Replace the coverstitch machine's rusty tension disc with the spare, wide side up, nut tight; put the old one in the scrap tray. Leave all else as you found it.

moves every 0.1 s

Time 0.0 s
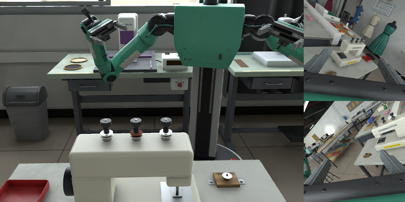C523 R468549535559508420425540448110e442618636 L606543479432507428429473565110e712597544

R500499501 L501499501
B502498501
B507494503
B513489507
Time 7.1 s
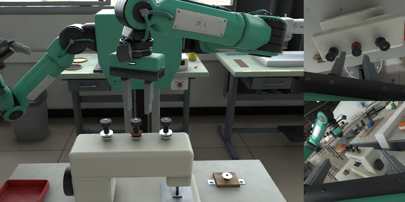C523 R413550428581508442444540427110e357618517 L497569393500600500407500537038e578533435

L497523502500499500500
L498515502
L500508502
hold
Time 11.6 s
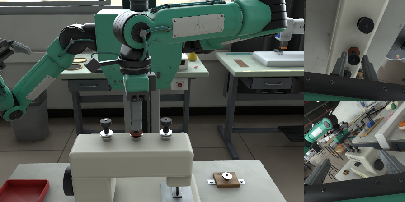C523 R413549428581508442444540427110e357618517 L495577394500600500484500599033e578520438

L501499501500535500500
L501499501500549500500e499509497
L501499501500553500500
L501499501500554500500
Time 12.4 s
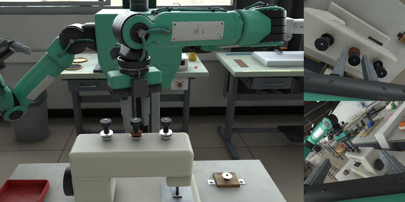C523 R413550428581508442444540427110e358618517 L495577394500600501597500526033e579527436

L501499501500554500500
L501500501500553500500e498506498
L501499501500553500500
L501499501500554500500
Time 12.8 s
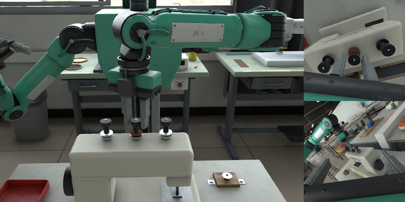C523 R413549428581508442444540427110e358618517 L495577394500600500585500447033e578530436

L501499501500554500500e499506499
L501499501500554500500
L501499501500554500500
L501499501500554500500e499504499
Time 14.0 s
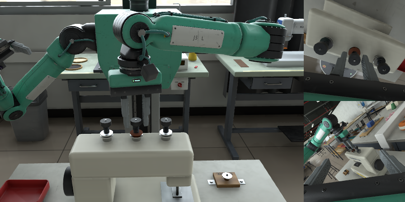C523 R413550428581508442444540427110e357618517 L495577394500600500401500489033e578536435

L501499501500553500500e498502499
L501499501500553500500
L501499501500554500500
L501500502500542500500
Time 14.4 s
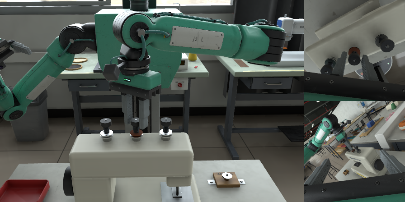C523 R413549428581508442444540427110e358618517 L495577394500600500424500565033e578538434

L501499501500520500500
hold
hold
L501499501500500501479
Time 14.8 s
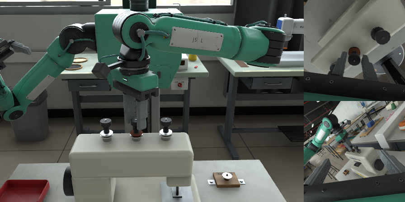C523 R413550428581508442444540427110e358618517 L495577394500600500437500578033e578539434

hold
hold
hold
L501499502499487500500e499496500
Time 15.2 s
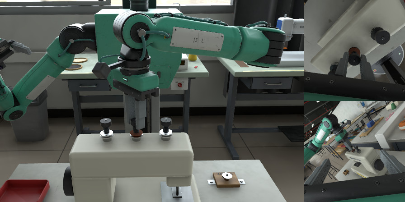C523 R413550428581508442444540427110e358618517 L495577394499600500437499578025e578539434

L501499502499465500500
L501499502500451500500
L501499502500447500500e498496500
L501499502500447500500
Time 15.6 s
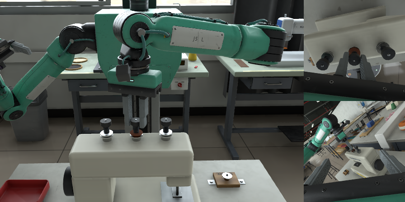C523 R413550428581508442444540427110e358618517 L495577394500600500403500524025e578537434

L501499502500446500500
L501499502500446500500e500496501
L501499502500446500500
L501499502500446500500e498497500
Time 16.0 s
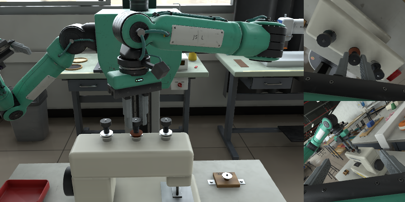C523 R413550428581508442444540427110e358618517 L495577394500600500417500445025e578535435

L501499502500447500500
L501499502500446500500e500496501
L501499502500446500500
L501499502500447500500e499494501
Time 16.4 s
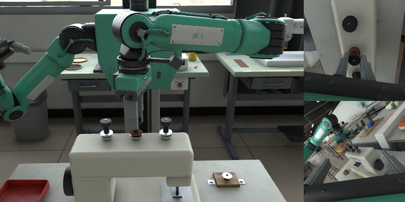C523 R413550428581508442444540427110e358618517 L496577394501600500484500401025e578533435

L501499501499447500500
L501499501499446500500
L501499501499446500500e499495501
L501499501499446500500
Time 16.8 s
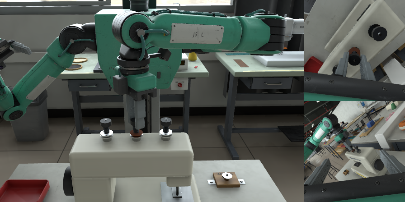C523 R413550428581508442444540427110e357618517 L495577394501600501561500421025e578531435

L501499501499446500500e499494501
L501499501499446500500
L501499501499446500500e499494501
L501499501500446500500
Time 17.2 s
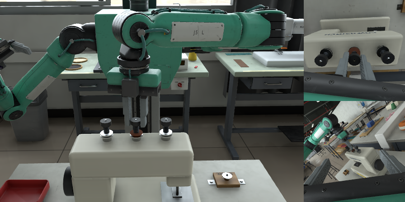C523 R413549428581508442444540427110e357618517 L495576394500600501600500491025e578528436

L501499501500446500500e500493502
L501499501499446500500
L501499501499446500500
L501499501500446500500e499493502
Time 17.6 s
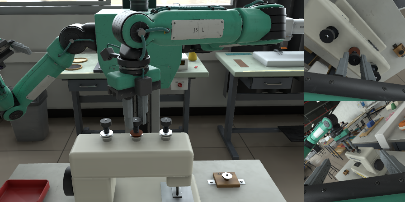C523 R413550428581508442444540427110e358618517 L495576394500600500574500567025e578525437

L501499501500446500500
L501499501500446500500
L501499502500447500500e498491502
L502499502500459500500
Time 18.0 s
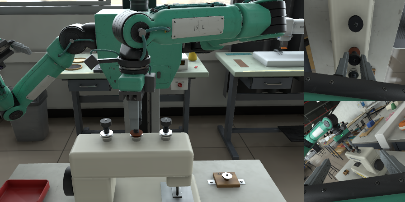C523 R413549428581508442444540427110e358618517 L495576394500600501502499600025e578521438

L502499502500480500500
hold
hold
L501499502499500500510
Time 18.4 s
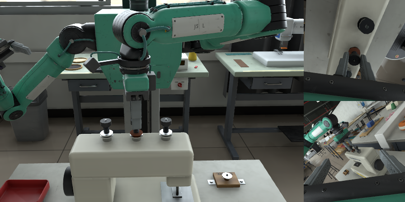C523 R413550428581508442444540427110e358618517 L495576394500600501484499599025e578520438

L501499502499500500508
L501499501500501500500
hold
L501499501500504500500
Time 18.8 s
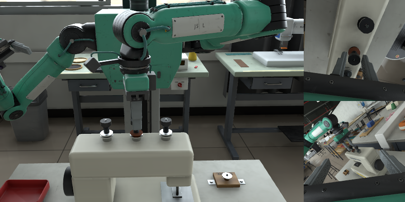C523 R413549428581508442444540427110e358618517 L495576394500600500484500599033e578520438

L501499501500523500500
L501499501500543500500e500508498
L502500501500552500500
L501499501500554500500e499510497
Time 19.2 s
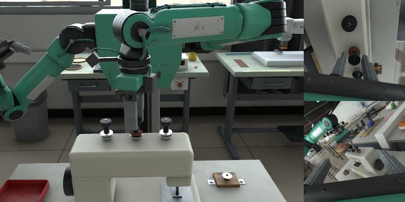C523 R413550428581508442444540427110e358618517 L495576394500600500538500593033e578523437

L501499501500554500500
L501499502500554500500e499507498
L501500502500553500500
L501499501500553500500
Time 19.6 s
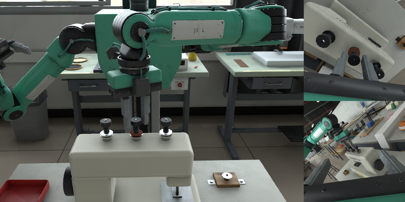C523 R413550428581508442444540427110e357618517 L495576394500600500594500535033e579527436

L501499501500554500500e498506498
L501500501500554500500
L501499501500553500500
L501499501500554500500e498507498
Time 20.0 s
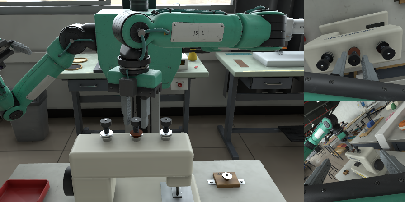C523 R413549428581508442444540427110e357618517 L496577394500600500590500456033e579530436

L501499501500554500500
L501499501500554500500e497505498
L501500501500554500500
L501499501500554500500
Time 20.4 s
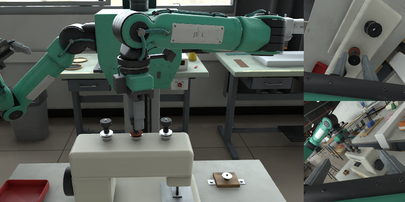C523 R413549428581508442444540427110e357618517 L495577394500600500528500404033e578532435

L501499501500553500500e499505499
L501499501499554500500
L501499502499554500500e499504499
L501500502500553500500
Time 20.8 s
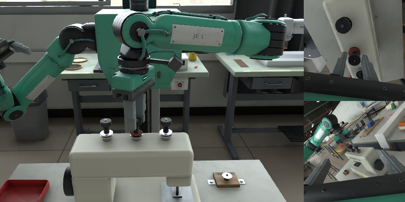C523 R413550428581508442444540427110e357618517 L496577394500600500448500414033e579534435

L501499501500553500500e499505499
L501499501500554500500
L501499501500554500500e498503499
L500500501500554500500
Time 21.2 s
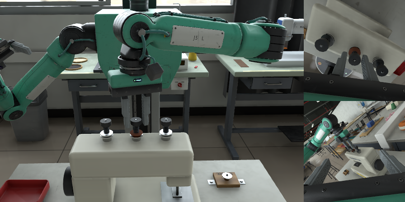C523 R413550428581508442444540427110e357618517 L496577394500600500402500479033e579536435

L500499501500554500500
L501499501500554500500e498504499
L502499501500553500500
L502499501500550500500e500502500
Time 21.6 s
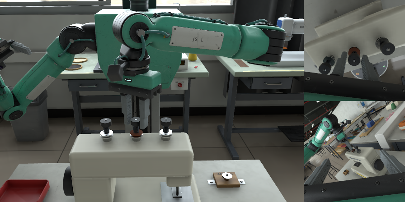C523 R413550428581508442444540427110e357618517 L495577394500600500418500557033e578538434

L501499501500531500500
hold
hold
L501499502500500501479
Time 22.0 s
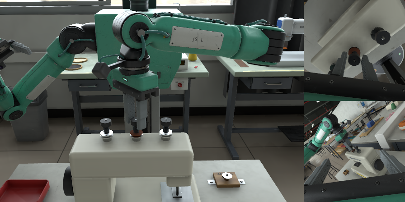C523 R413550428581508442444540427110e357618517 L495577394500600500437500577033e578538434

hold
hold
hold
L501500501500496500500
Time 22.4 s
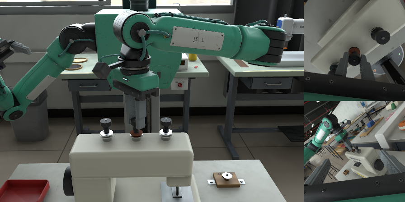C523 R413550428581508442444540427110e357618517 L495577394499600500436499577025e578538434

L501500501500477500500
L501499501500457500500
L501499501500448500500e498495500
L501499501500447500500
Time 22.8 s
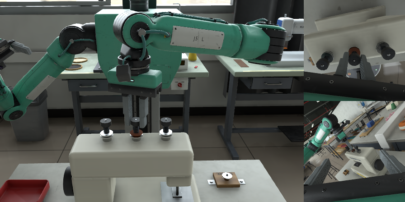C523 R413550428581508442444540427110e357618517 L495577394500600500403500524025e578537434

L501499502500447500500
L501499502500446500500e498495500
L501499502500445500500
L501499502500446500500
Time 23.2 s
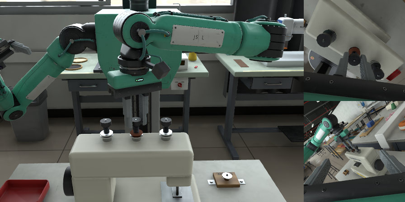C523 R413550428581508442444540427110e357618517 L495577394500600500417500445025e579535435

L501499502500447500500e498497500
L501499502500446500500
L501499502500446500500
L501499501500446500500e497494500
